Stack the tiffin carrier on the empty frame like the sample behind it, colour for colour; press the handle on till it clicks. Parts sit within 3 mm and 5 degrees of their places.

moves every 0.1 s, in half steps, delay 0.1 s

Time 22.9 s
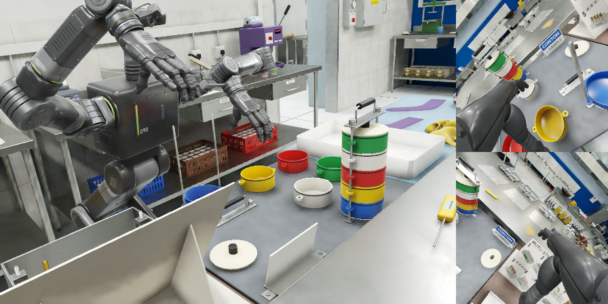C521 R464538432500600500579500439096t515464606i521630607m504630608r487630605l469624585e382537451 L507594525501600501439500579096t515526615i521381616m504380617r487380614l472384593e527545614

L521610520498506501500
L510598509e506550514
L503580505
L499542502500500500500
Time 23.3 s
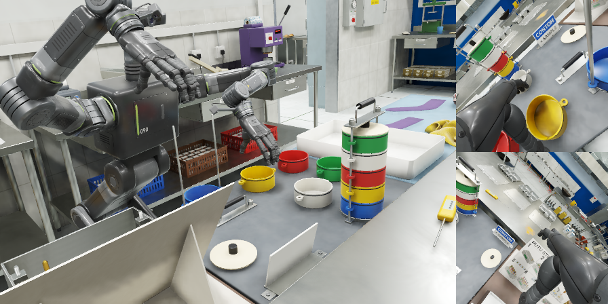C521 R464538432500600500579500439096t515464606i521630607m504630608r487630605l469624585e382537451 L512616528500600499442500582096t515526615i521381616m504380617r487380614l472384593e529560622

hold
L499498502
L499498502
hold
L499508502
L500524500
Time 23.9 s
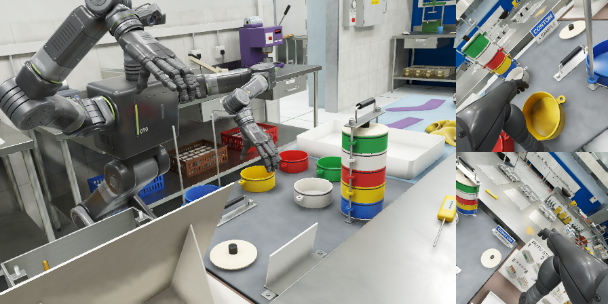C521 R464538432500600500579500439096t515464606i521630607m504630608r487630605l469624585e382537451 L512618528500600500442500582096t515526615i521381616m504380617r487380614l472384593e529561622

L500538500
L499540502
L499530502
L499514502
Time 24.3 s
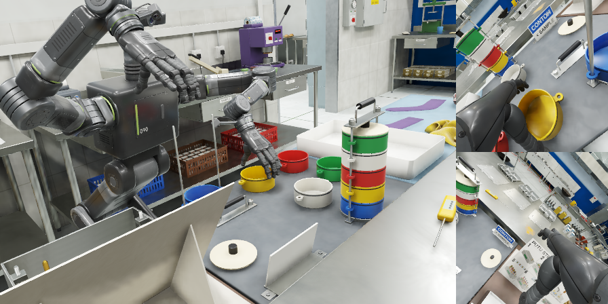C521 R464538432500600500579500439096t515464606i521630607m504630608r487630605l469624585e382537451 L512625528500600500443500582096t515526615i521381616m504380617r487380614l472384593e530565621

hold
hold
Lt500498502i500503502m500502502r500504502l500503503
Lt501495503i500505503m500505503r500506504l500505504
Li500505503m500505503l500505504
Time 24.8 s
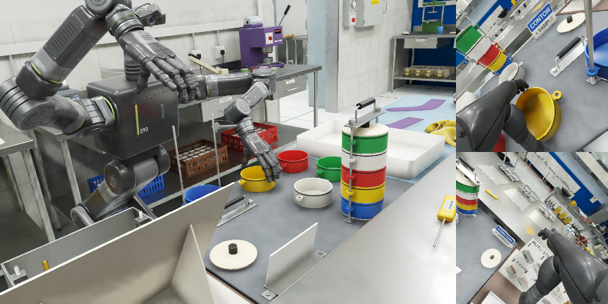C521 R464538432500600500579500439096t515464606i521630607m504630608r487630605l469624585e382537451 L512627528500600500442500582096t515526616i521382616m504381617r487381614l472385594e530566621

Lt500496502i500504503m500505503r500505503l500505504
Lt500498501i500503503m500504503r500506503l500507505
Lt500498501i500504503m500504503r500505503l500507504
Lt500498501i500507504m500505503r500505503l500505503
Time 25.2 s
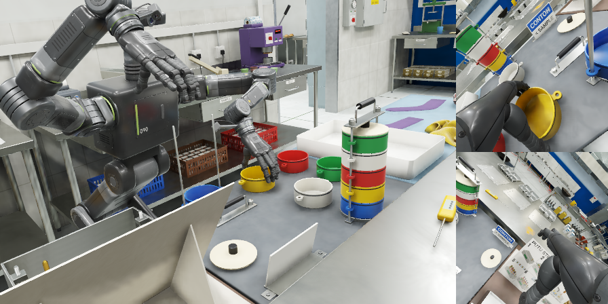C521 R464538432500600500579500439096t515464606i521630607m504630608r487630605l469624585e382537451 L512627528500600500442500582096t515520619i521387620m504387621r487388619l472394601e530566621

Lt500497502i500503501m500505503r500504502l500501501
Lt500495503m500505502r500505501
Lt501500500m500505501r500505500l500501501
Lt500500499m500505500r500505500l500504502
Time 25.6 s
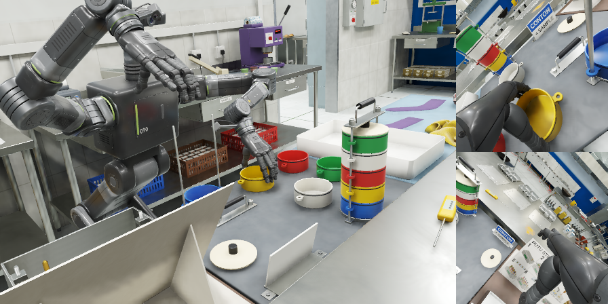C521 R464538432500600500579500439096t515464606i521630607m504630608r487630605l469624585e382537451 L512627528500600500442500582096t515518620i521391622m504393625r487394622l472398604e530566621

Lt500491503i500505502m500502501r500501500l499500500
Lt499482505i500508503m500503501
Lt499476506i500511503m500505501l500498499
L499496502r500504501
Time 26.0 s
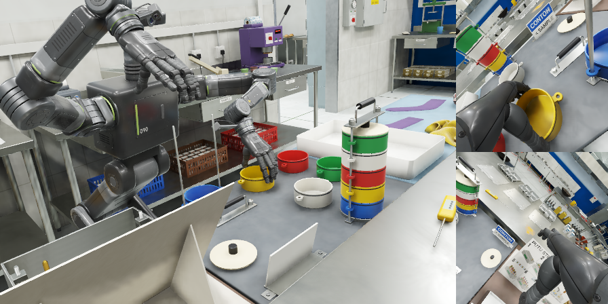C521 R464538432500600500579500439096t515464606i521630607m504630608r487630605l469624585e382537451 L512627528500600500442500582096t515516621i521392623m504394625r487397622l472400604e530566621

L499484502t500480504m500507501
L499464502501500498500
L499434502m501508501e498460499
L499410502e497448503
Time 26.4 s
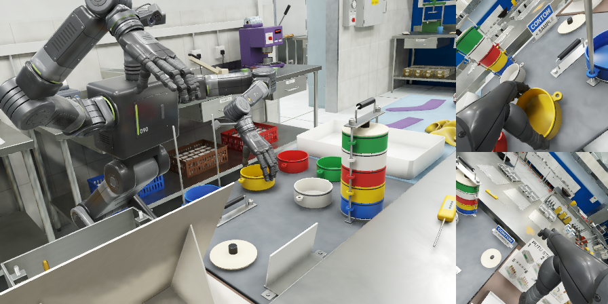C521 R464538432500600500579500439096t515464606i521630607m504630608r487630605l469624585e382537451 L512624528500600500442500582096t516514622i521392622m504393625r487397622l472399604e530565621

L498392501t499482503i499512504r501505501e495444505
L498384501e493442509
L499380502t497483503i499514504m500510501e491442504
L499380502e490444506
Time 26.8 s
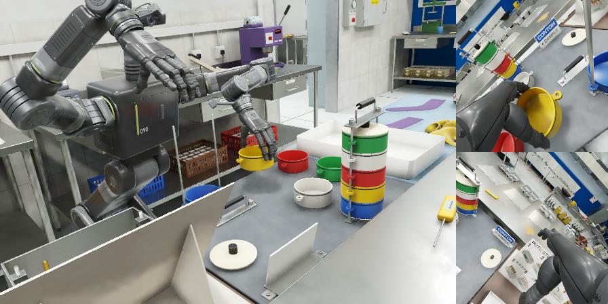C521 R464538432500600500579500439096t515464606i521630607m504630608r487630605l469624585e382537451 L512602528501600500442500582096t517513623i521390622m504392625r487396622l472399604e528551622

Re502498501 L498382501e488446499
L494380498e485442494
L489382495
L484382491500498500500t496483503
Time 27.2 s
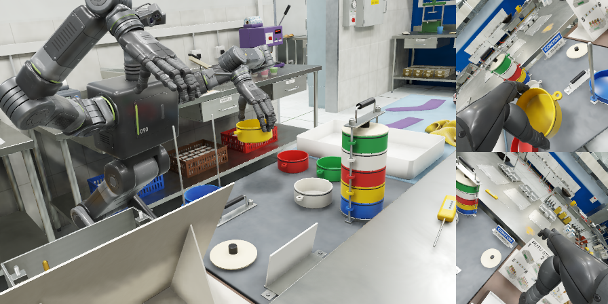C521 R464538432500600500579500439096t515464606i521630607m504630608r487630605l469624585e381536451 L511578528500600500442500582096t516514622i521391622m504392625r487396622l472399604e525540621

L474388482
L462394473500496500500
L444410462500496500500e465436438
L429426451498494499500e459438430
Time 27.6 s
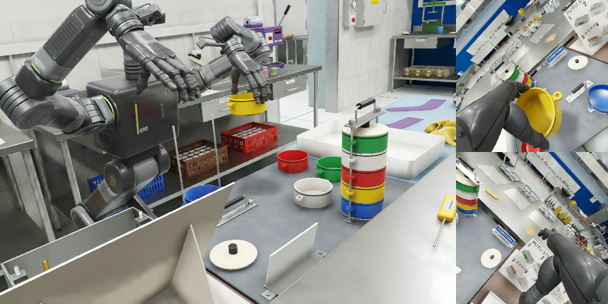C521 R464538432500600500579500439096t515464606i521630607m504630608r487630605l469624585e381537451 L507559524500600501441500581096t515514622i521391622m504392625r487396622l472399604e522532615

L417452441498494499500e456446419
L411472434498494499500e452454412
L407492432501492498500e447462408
L407502432499492498500t498484503r502505501e443470407
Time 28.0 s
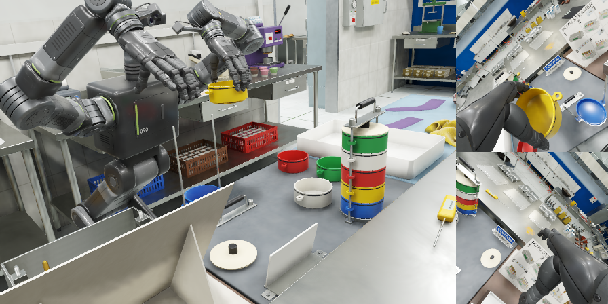C521 R464538432500600500579500439096t515464606i521630607m504630608r487630605l469624585e382537451 L491548513500600500438500578096t515514622i521391622m504392625r487396622l472399604e513520599

L411504434498494499500e441476415
L417504440498494499500
L437512458
L459520474498496499500
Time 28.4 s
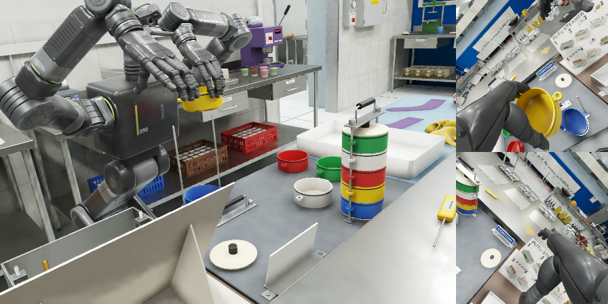C521 R464538432500600500579500439096t515464606i521630607m504630608r487630605l469624585e382537451 L473549499501600500434501575096t515514622i521391622m504392625r488396622l472399604e502515582

L484516491
L496506499
hold
hold
